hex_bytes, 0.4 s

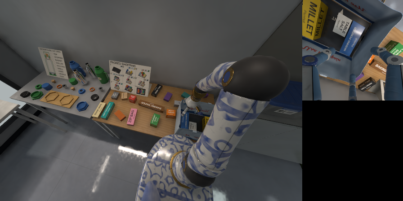R 269 646 357, 0 100 0, -96 0 29, 98, tips 0 -56 147, 50 29 147, -50 29 147. Base. Camera 847, 0 82 57, 100 0 0

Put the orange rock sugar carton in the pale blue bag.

75C9DD72C7F67E9D334E9800800800800800800800800800800800800
